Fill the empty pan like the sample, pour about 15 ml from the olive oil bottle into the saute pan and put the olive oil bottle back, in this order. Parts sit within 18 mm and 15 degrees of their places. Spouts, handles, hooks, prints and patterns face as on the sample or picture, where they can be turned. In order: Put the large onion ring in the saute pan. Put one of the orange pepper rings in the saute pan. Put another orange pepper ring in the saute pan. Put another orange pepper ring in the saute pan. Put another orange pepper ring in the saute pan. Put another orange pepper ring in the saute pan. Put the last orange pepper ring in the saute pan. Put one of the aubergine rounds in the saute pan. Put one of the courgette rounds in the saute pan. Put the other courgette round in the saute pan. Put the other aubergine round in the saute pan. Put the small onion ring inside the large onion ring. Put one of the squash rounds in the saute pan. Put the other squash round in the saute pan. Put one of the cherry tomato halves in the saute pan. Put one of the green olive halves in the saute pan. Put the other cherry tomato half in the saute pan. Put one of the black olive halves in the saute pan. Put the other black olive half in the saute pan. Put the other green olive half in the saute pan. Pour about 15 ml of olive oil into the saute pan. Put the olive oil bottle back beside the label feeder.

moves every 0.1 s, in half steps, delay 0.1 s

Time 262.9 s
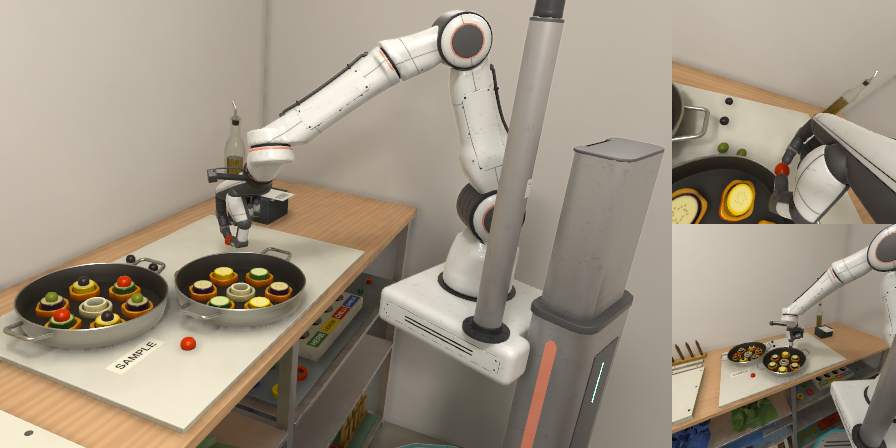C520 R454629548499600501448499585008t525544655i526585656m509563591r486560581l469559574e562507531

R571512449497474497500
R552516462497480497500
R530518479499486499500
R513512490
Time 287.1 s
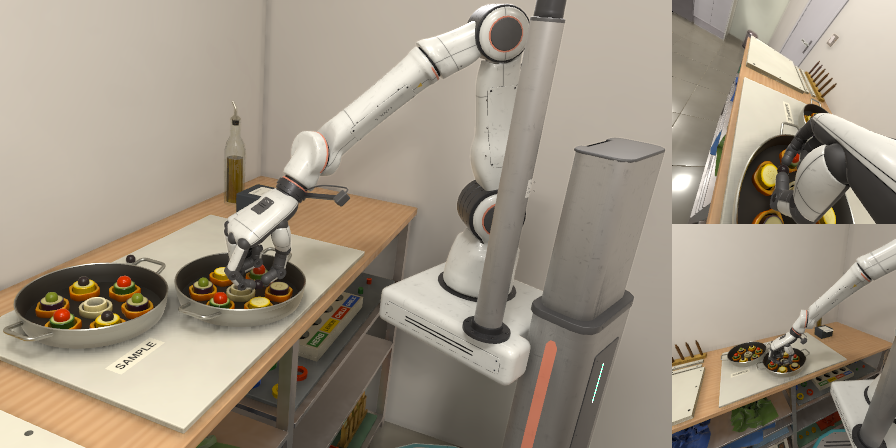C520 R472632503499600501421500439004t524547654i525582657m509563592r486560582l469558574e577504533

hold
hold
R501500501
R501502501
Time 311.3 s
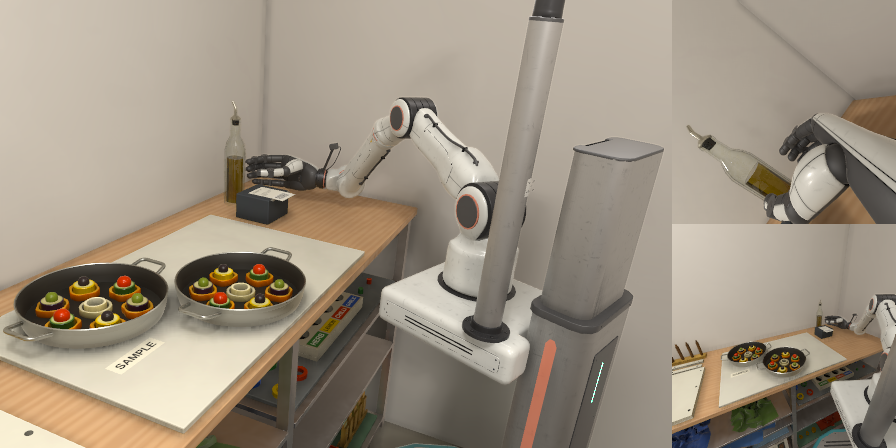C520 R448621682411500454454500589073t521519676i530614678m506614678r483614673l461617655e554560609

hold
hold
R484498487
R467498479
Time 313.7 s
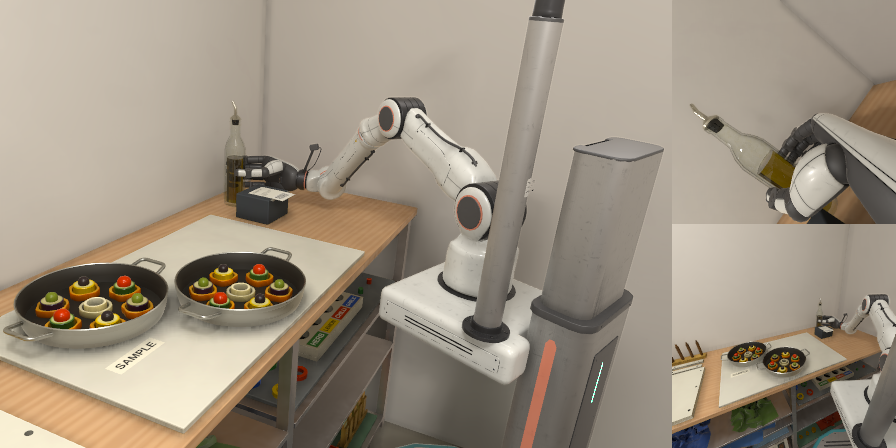C520 R433621674411500454454500589054t522529676i530604678m506604678r482603673l461601655e547560605

R503496500
hold
hold
hold
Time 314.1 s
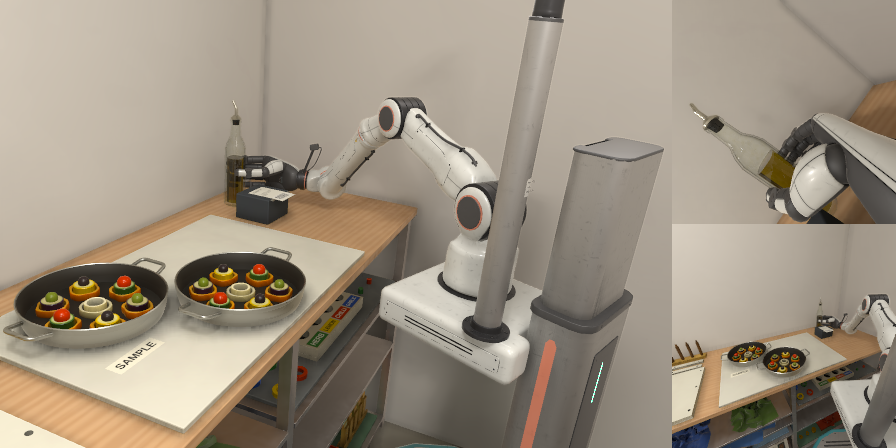C520 R433621674411500454454500589054t522529676i530604678m506604678r482603673l461601655e547560605

R501486499
R503472497504498499500
R503442494508494494500
R506420486513490490500
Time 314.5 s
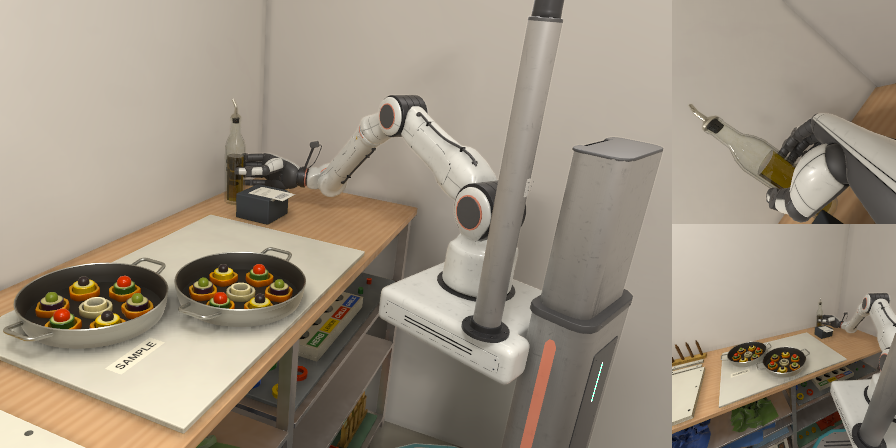C520 R433618673412502453453499588054t521529676i530604678m506604678r482604673l461601655e547558605

R511406472520486486500
R517412455524482482500
R521420436524480482500
R524442422524480482500
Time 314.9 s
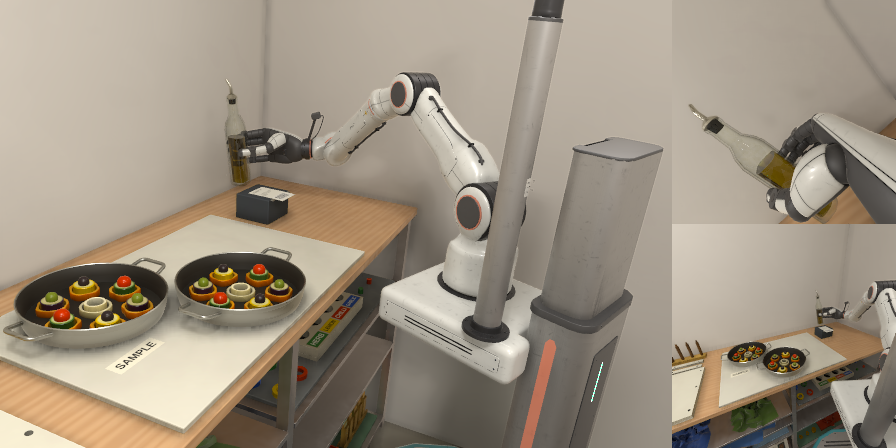C520 R436601666418519446444493582054t521529676i530604678m506604678r482604673l461601655e552544599

R527460414524480482500
R528472409525480483500
R528484407524478482500
R528492404525478480500
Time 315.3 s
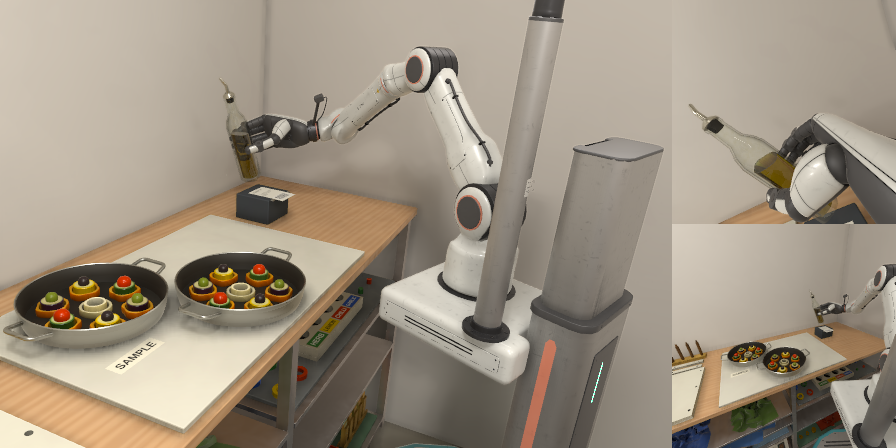C520 R443595647430540441432487572054t521529676i530604678m506604678r482604673l461601655e558528587

R528498407524478482500
R528500404524478482500
R527504405523478480500
R528506404523478480500
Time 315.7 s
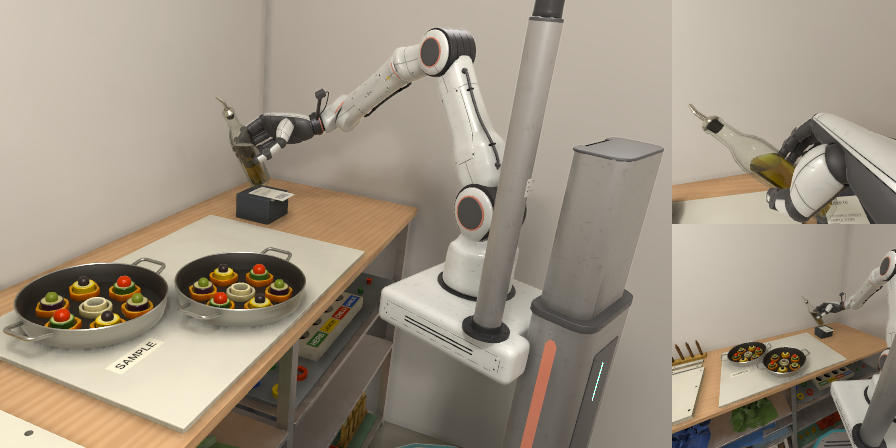C520 R448596629443558441422486561054t521529676i530604678m506604678r482604673l461601655e563517574

R527510405524478482500
R527510405524478482500
R527510405524480479500
R528510404524480479500
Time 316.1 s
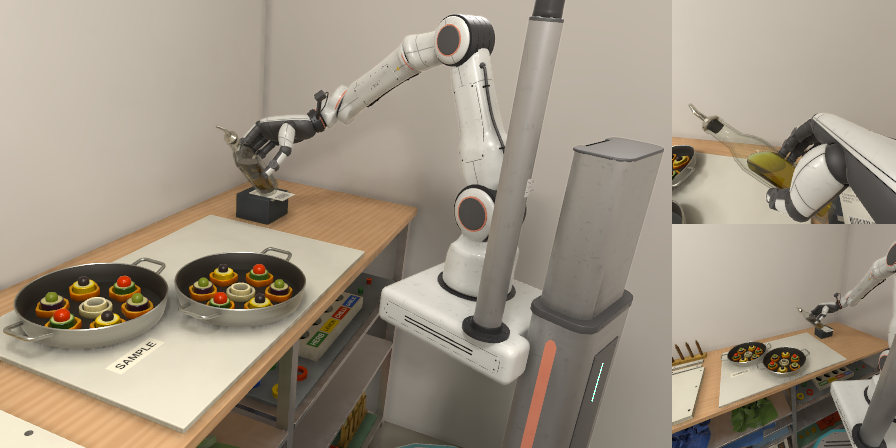C520 R456600606463577447411488545054t521529676i530604678m506604678r482604673l461601655e568510561

R527510402524480482500
R527510405524480482500
R525504412521480482500
R522500421518482484500
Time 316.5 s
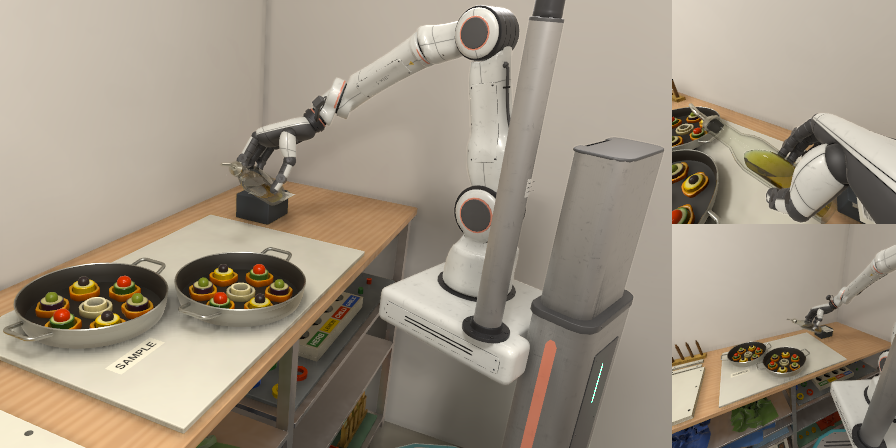C520 R463604586482589459405495531054t521529676i530604678m506604678r482604673l461601655e576505547

R517498441514488489500
R511496463510492493500
R507494484
hold
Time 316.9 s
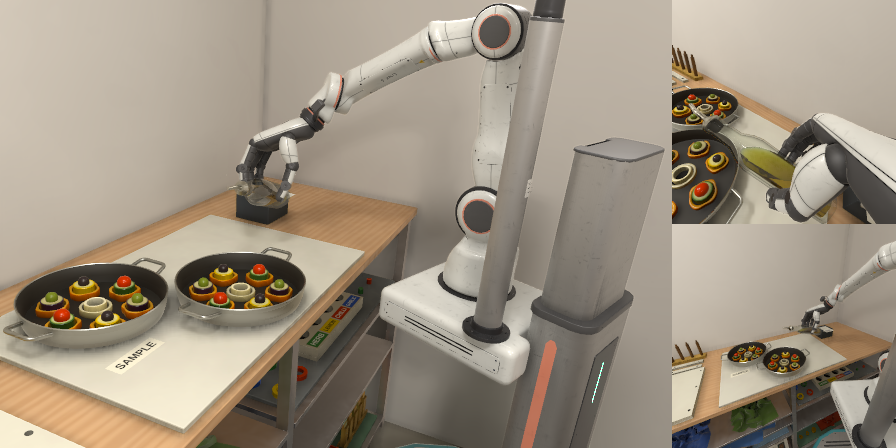C520 R466605575492594467403499523054t522529676i530604678m506604678r482604673l461601655e582503540

Rt501541488i499477495r501494498
hold
hold
hold
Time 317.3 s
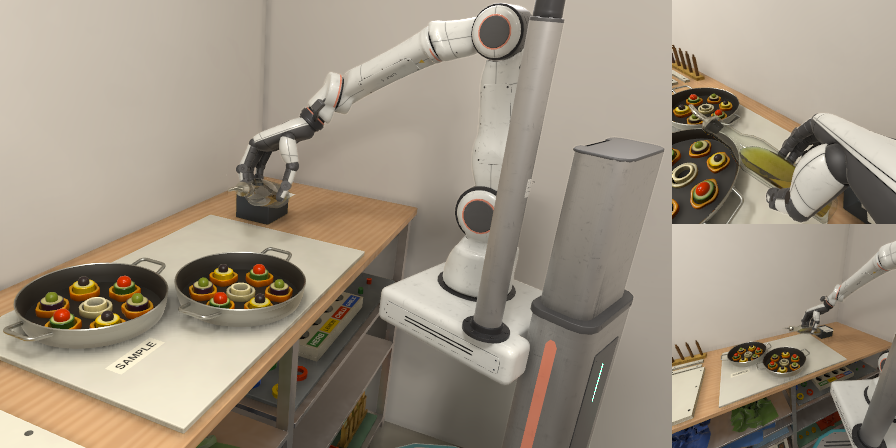C520 R466605575492594467403500522054t521529676i530604678m506604678r482604673l461601655e582503540

hold
hold
R504496499507500499500
R504496496514500497500
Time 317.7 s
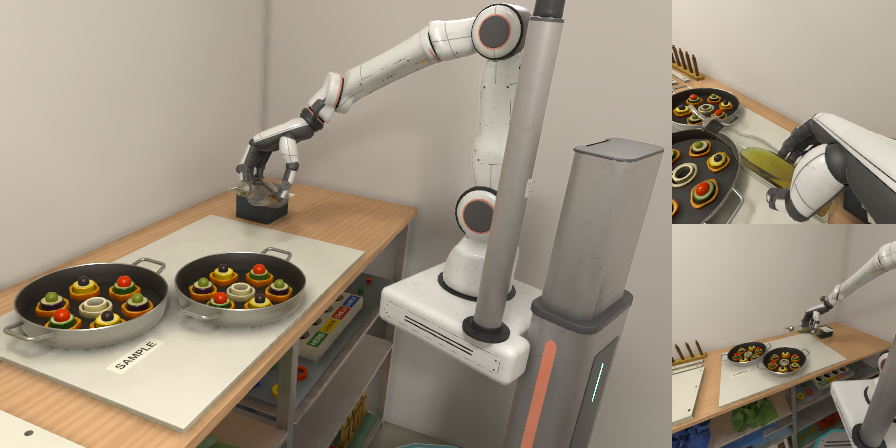C520 R466605575492594466403500522054t521529676i530604678m506604678r482604673l461601655e582503540

R504494493523500494500
R506494491531500491500
R506490491535500493500
R504486490535500493500
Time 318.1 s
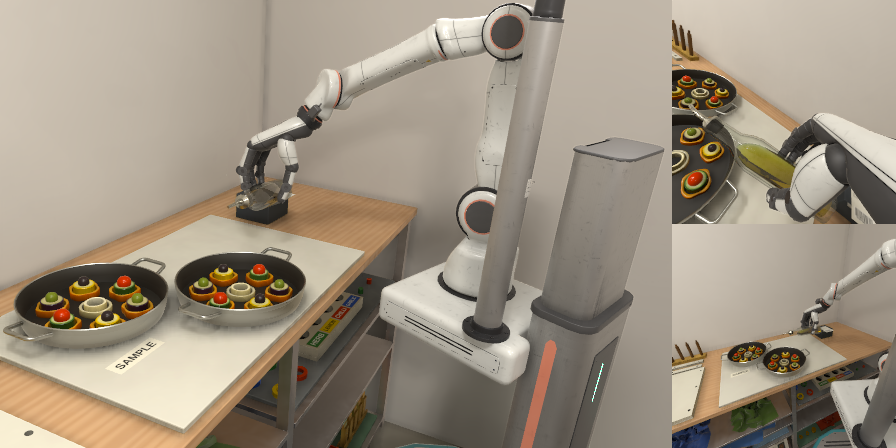C520 R467606574497599485403501523054t521529676i530604678m506605678r482604673l461601655e586503536

R504480490535498493500
R504476490533498493500
R506472489533500493500
R507470487533500493500r501495499
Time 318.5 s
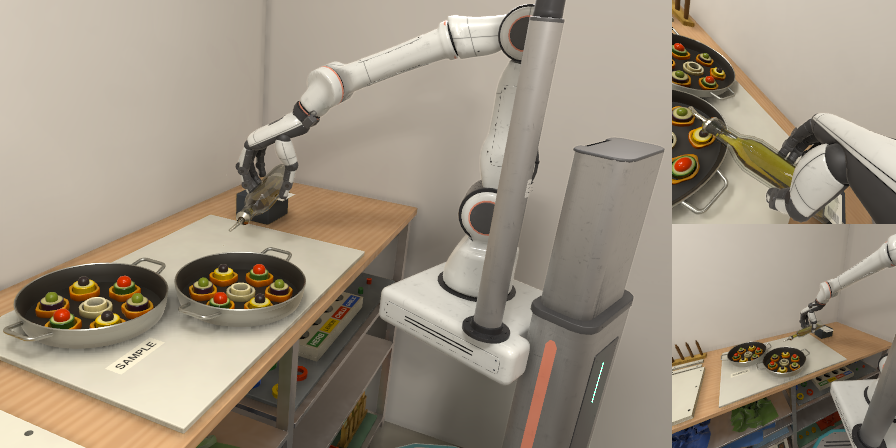C520 R468603574503599511403500522054t521529676i530604678m506604678r482604672l461601655e592503533

R506468480533500493500
R503462475534500491500
R498460470534498491500
R497462466533498493500
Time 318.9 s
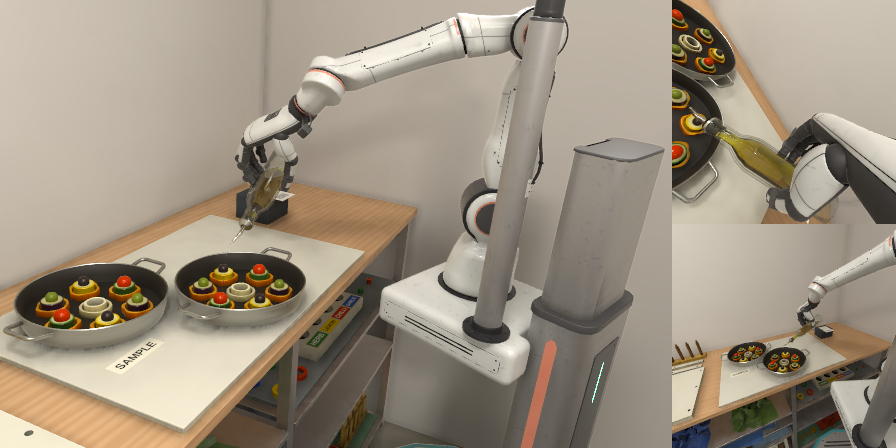C520 R469596571508593536403500522054t521529676i530604678m506604678r483604672l461601655e595503533

R498470470524500493500
R500476477517500494500
R500484489510500496500
hold
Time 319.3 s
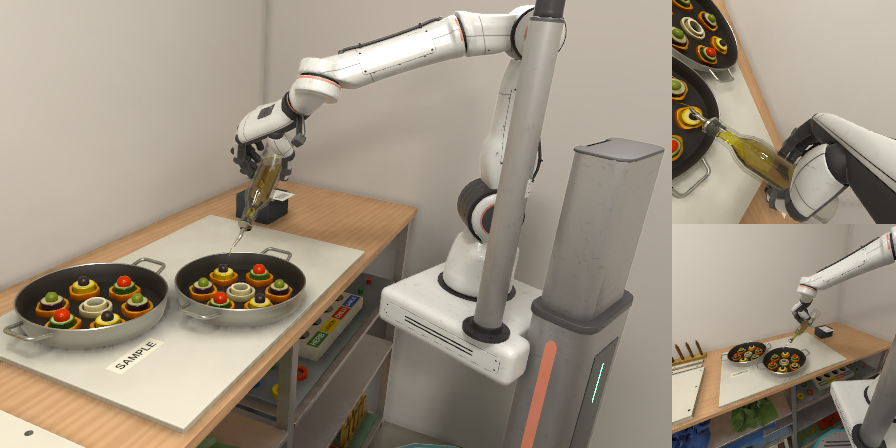C520 R468590566511585551402499522054t522529676i530604678m506604678r483604672l461601655e594503534

hold
hold
hold
hold
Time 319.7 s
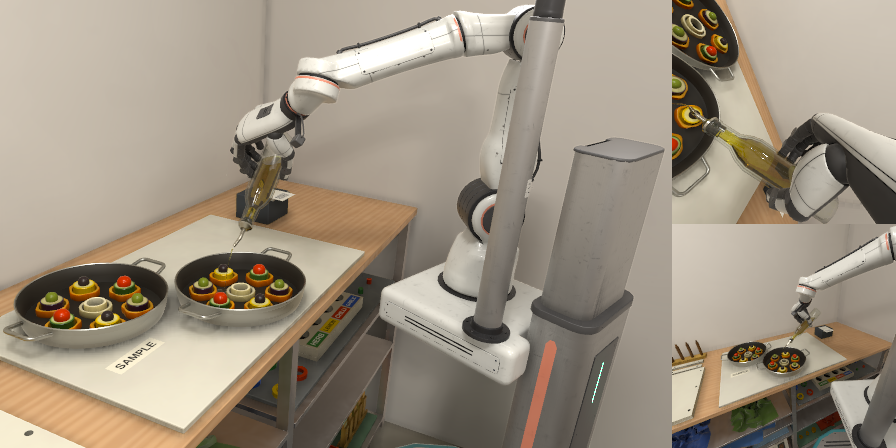C520 R468590566512585552402500522054t522529676i530604678m506604678r483604672l461601655e593503534

hold
hold
hold
hold
